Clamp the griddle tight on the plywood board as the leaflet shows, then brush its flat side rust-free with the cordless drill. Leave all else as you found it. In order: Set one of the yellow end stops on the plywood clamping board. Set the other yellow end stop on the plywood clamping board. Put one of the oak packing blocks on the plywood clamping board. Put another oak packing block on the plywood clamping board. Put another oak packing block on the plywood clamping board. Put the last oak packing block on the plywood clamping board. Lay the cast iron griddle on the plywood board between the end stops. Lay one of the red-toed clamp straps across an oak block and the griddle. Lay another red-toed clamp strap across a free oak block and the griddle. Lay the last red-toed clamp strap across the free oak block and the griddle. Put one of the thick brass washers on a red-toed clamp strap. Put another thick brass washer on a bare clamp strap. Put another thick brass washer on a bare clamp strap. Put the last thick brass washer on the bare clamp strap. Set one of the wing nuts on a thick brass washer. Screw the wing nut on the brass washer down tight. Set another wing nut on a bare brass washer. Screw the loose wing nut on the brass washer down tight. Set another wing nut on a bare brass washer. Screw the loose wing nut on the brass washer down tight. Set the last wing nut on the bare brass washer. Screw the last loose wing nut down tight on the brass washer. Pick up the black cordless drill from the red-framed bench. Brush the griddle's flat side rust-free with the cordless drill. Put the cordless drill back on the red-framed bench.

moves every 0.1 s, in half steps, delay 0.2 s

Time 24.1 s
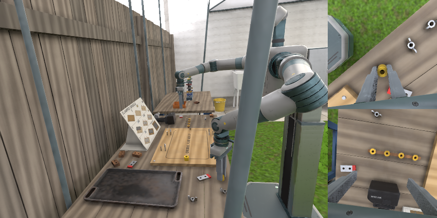C516 R532614662500600500482500402128e610535693 L557648450500600500434500425023e604538393

L502498502500502500494
hold
hold
hold
hold
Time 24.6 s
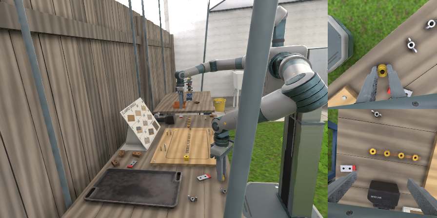C516 R532614662500600500482500402128e610535693 L557648450500600500433500426023e604538393

hold
hold
L500500500
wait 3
L502472500
L502444500
L503410504
L502392514
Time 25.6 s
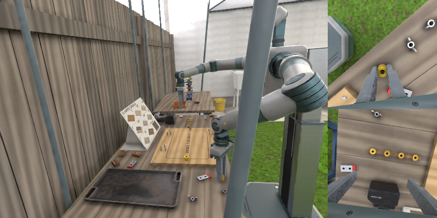C516 R532614662500600500482500402128e610535693 L557648450500600500433500426023e604538393

L497392543498504500500
L494406580498508500500
L488438618500512498500e402488552
L485466645500514498500
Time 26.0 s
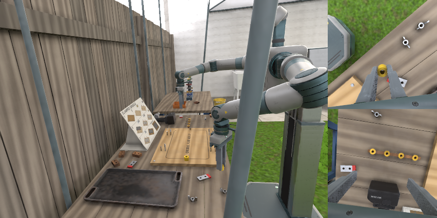C516 R532614661500600500482500402128e610535693 L557633452499600500433500426023e607534390

L484484661500514498500
L485494669500516500500
L486496671500516500500e357508621
L486498671502516502500e365508634
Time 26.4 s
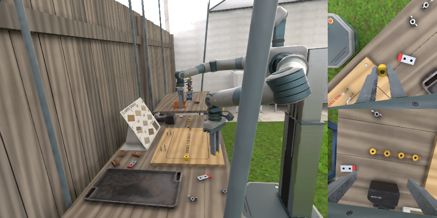C516 R531615662500600500482500402128e610535693 L554626472500600500428500431023e591533400

L484498671502516502500
L484498671502516500500
L484498671502516500500
L486498671502516500500
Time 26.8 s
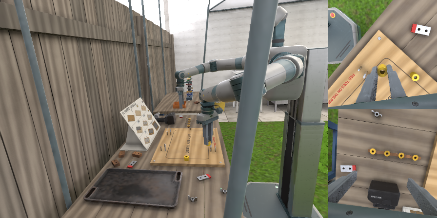C516 R532615662500600500482500402128e610535693 L552625499500600499422499437023e569534420

L485498669500516502500e421512662
L485498669500516502500e432510668
L485498669500516502500e444506666
L484498671502516500500e457510668
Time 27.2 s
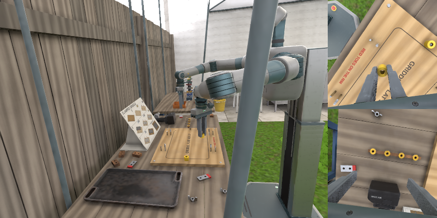C516 R532615662500600500482500402128e610535693 L548625530500600499416500445023e551537451

R502498498 L483498670502516502500e469510666
L483498670502516502500e479510668
L483498670502516502500e489508668
L483498668502516502500
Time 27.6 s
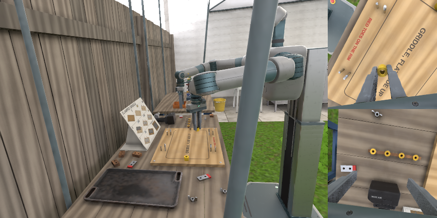C516 R532615662500600500482500402128e610535693 L546625553500600499412500452023e546538471

L483500668502516502500
L484504659502516502500
L488524636502512502500
L490544605502510502500
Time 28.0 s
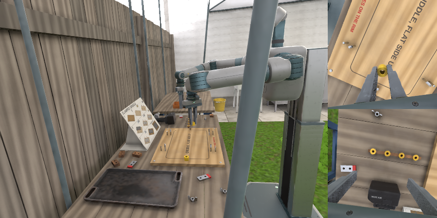C516 R532615662500600500482500402128e610535693 L543626580500600499409500460023e545539498

L494560568
L494562536e521542547
L496548513e513528526
Le507516515
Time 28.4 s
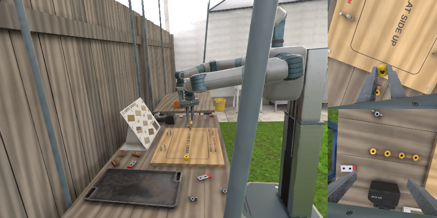C516 R532615662500600500482500402128e610535693 L541631600501600499406500465023e549544517

hold
hold
hold
L502498498
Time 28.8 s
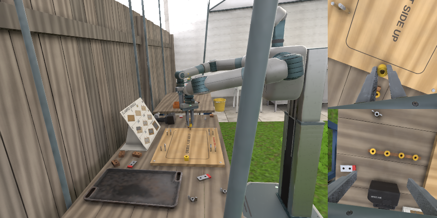C516 R532615662500600500482500402128e610535693 L541637602500600500406500466023e550548520

hold
hold
L501498496
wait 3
L503498495
L503502495
L503506495
L504508497
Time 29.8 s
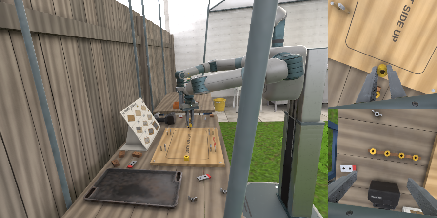C516 R532615662500600500482500402128e610535693 L541637602500600500406500466023e550548520

L502510498
L502510498
L502512498
L502512498
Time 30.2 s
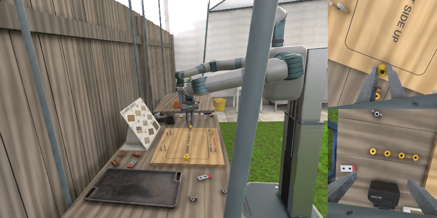C516 R532615662500600500482500402128e610535693 L541639601500600500406500466023e550549520

L502512498
L502510498
L504510497
L504510497
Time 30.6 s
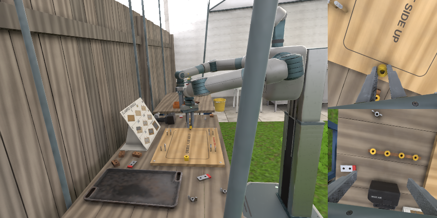C516 R532615662500600500482500402128e610535693 L541641601500600500406500466023e551550520

L502510498
L502508498
hold
hold
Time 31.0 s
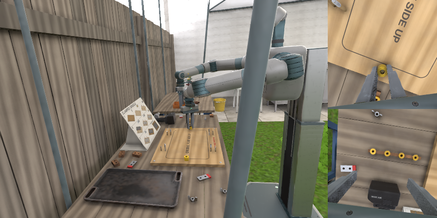C516 R532615662500600500482500402128e610535693 L541643601500600500406500466023e551552520

hold
hold
R530502507500518500460 L502498498500500500513
R562508517500538500460
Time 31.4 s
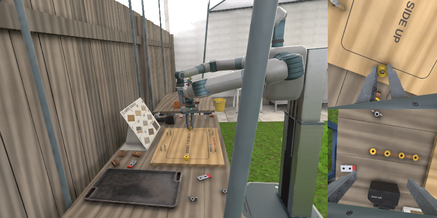C516 R532615662500600500482500402128e610535693 L541644601500600500406500466023e551552520

R599516531500560500460
R625520541500576500473 L502492498
R640524544500586500500 L502474498
R646524545498590500500 L501448494
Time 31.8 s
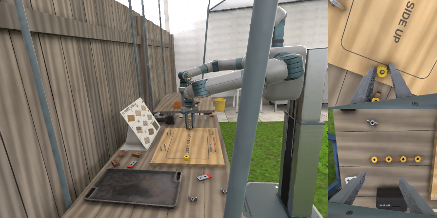C516 R541616665500600500462500408072e616536698 L541644601500600500406500466036e551552520

R648524545498592500500 L495422483
R648524547500594500500 L487406464e480440465
R648524547500594498500 L474412434
R648526545500594498500 L461426403
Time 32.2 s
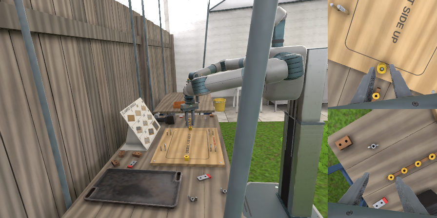C516 R564621673499600500423499436068e637537707 L540636600500600500406500466036e550549519

R644528546500592498500 L450448377
R637534541500586498500 L443462364e482474375
R614546535500570500500 L440470358e488476376
R585560523500552500500 L440474356e494476377
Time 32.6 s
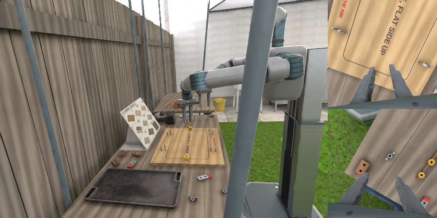C516 R589626681500600500401500488068e665536713 L533624583500600500406500466036e545539500

R553566515500532500500 L440474356e501480378
R530562507500518500500 L440476354e506482383
R515542503 L440476354e512484384
R506522501500504500500 L440476354e517482387
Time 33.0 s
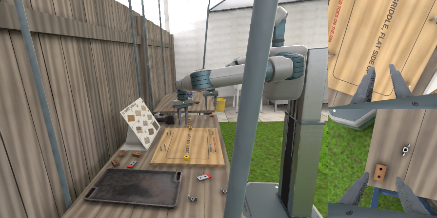C516 R600635684499600500401499510068e673536713 L524621564500600500406500466036e544536485

L440474354e520480395
L442476358
R502498498 L447476373
L457482394
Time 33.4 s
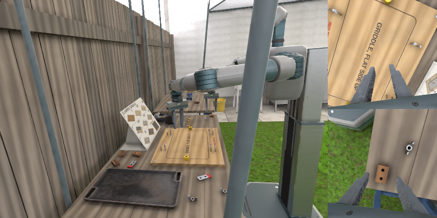C516 R601639685500600500401500513068e673537713 L514617541500600500406500466036e546533466

R502498498 L471488430
hold
L495496485
hold
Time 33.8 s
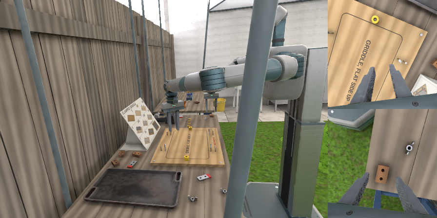C516 R601639685500600500401500513068e673536713 L507615525500600500406500466036e550531453

L501498496
hold
hold
hold
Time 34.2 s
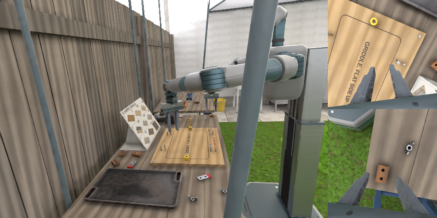C516 R601639685500600500401500513068e673536713 L507615524500600500406500466036e550531452

hold
R499496496
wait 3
R502498498
hold
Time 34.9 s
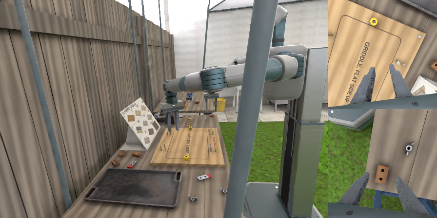C516 R600639684500600500401500513068e673536713 L507615524500600500406500466036e550531452

hold
R502512498500502500482
R504524497500504500500
R504536497500506500500
R504540497500506500500
R501540496500506500500
R503538495
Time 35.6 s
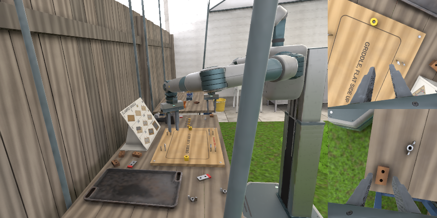C516 R601642684500600500401500515050e672537713 L507615524500600500406500466036e550531452

R504526497500504500500
R504514497
hold
R502500498500500502475
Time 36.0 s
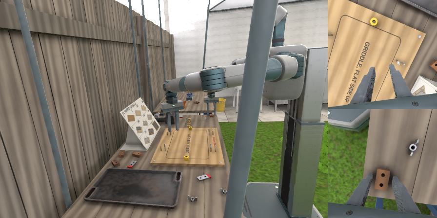C516 R601648684500600499402500518050e670539713 L507615524500600500406500466036e550531452

hold
hold
hold
hold
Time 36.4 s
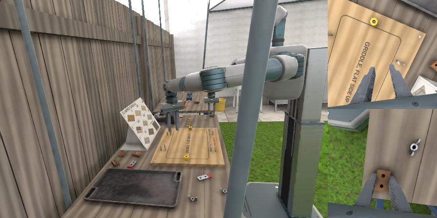C516 R601649684500600500402500518031e670540713 L507615524500600500406500466036e550531452

R500498498500500500492
hold
hold
hold
R502472498
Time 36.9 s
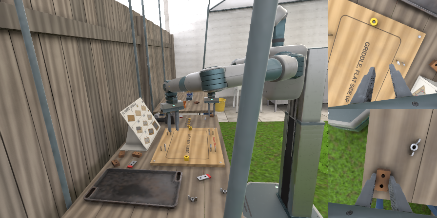C516 R601649684500600500402500518031e670540713 L507615524500600500406500466036e550531452

R502444498
R501412496
R500396488500496500500
R493394461500484498500
R485404427500472498500
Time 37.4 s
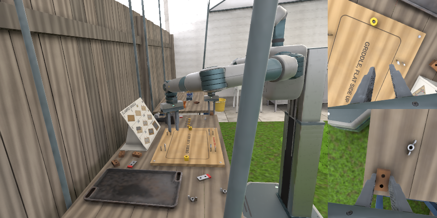C516 R601643684499600500402499518031e672537713 L507615524500600500406500466036e550531452

R475432391502458500500
R470460363502448500500e399516493
R465482346500440500500e372522486
R465492340500436500500e356528477
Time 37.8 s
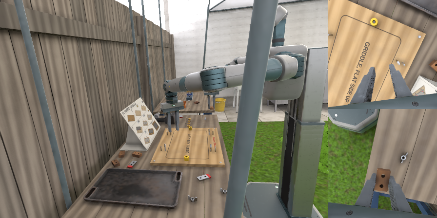C516 R599628675500600500400500506031e671536713 L507615524500600500406500466036e550531452

R465494338500436500500e344526467
R465496336500436500500
R465496336500436500500
R465498336498436500500
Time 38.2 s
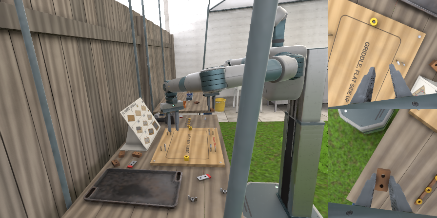C516 R593626651500600500404500473031e650539711 L507615524500600500406500466036e550532452

R465498336498436500500
R464498334498436500500e334524398
R465498336500436500500e337518385
R463498336500436500500e345514373
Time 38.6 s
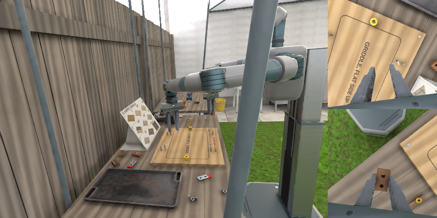C516 R586626622500600500422500438031e617546696 L507615524500600500406500466036e550532452

R463498336500436500500e358514365
R463498336498436500500e371508358
R465498338498436500500e384506352
R466500345498438502500
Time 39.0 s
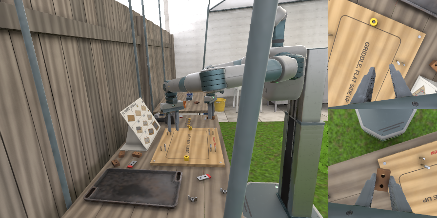C516 R580626600500600500444500417031e598547681 L507615524500600500406500466036e550532452

R474516377498452502500
R483530416498466502500
R494530454
R498518480
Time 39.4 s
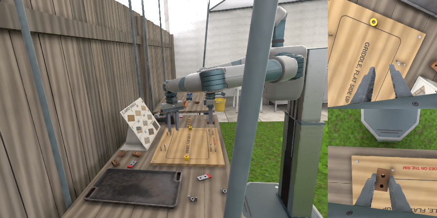C516 R574626575500600500475500403031e581548659 L507615524500600500406500466036e550532452

hold
hold
hold
hold
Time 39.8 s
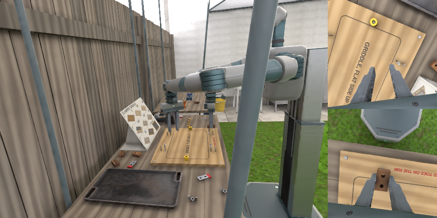C516 R573630569500600500482500402031e579551653 L507615524500600500406500466036e550532452

hold
R503498504
hold
R503500504
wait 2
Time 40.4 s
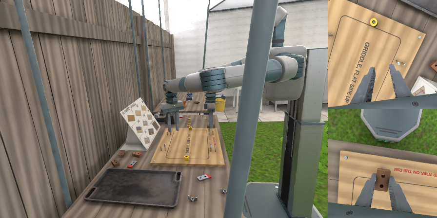C516 R573630570500600500482500402031e579551654 L507615524500600500406500466036e550532452

R502500502
R503504504
R503508504
R502512502
R502514502
